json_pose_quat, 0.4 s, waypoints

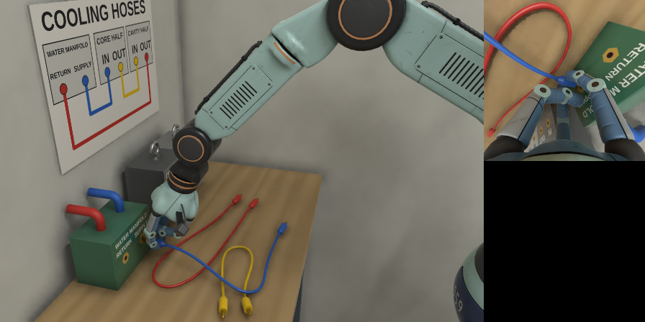R 647 -96 54, 36 -6 -93, 92 -13 37, 17, tips 0 22 116, 14 3 149, -13 3 149. Base. Camera 401 604 565, 10 -90 -41, -99 -11 0
{"arm": {"position": [0.647, -0.096, 0.054], "rotation": [0.145, 0.743, 0.642, 0.120], "gripper": 0.017, "thumb": [0.000, 0.022, 0.116], "index": [0.014, 0.003, 0.149], "middle": [-0.013, 0.003, 0.149]}, "base": [0.000, 0.000, 0.000]}

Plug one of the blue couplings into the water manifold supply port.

{"arm": {"position": [0.654, -0.097, 0.058], "rotation": [0.126, 0.747, 0.645, 0.104], "gripper": 0.003, "thumb": [0.000, 0.023, 0.116], "index": [0.000, 0.001, 0.144], "middle": [0.000, 0.000, 0.143]}, "base": [0.001, -0.001, 0.000]}
